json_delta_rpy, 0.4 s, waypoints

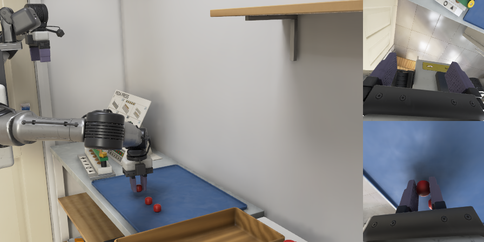R 435 -350 40, 0 0 -100, 96 -27 0, 24. L 309 140 468, 0 0 -100, 0 -100 0, 94. Base. Camera -292 -1592 596, 58 78 -22, 80 -60 -3

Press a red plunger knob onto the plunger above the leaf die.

{"right": {"position": {"x": 17.1, "y": 148.7, "z": 72.3}, "rotation": {"roll": 0.0, "pitch": 0.0, "yaw": 0.1}, "grip": 0.01}, "left": {"position": {"x": 0.3, "y": 0.3, "z": 0.2}}}
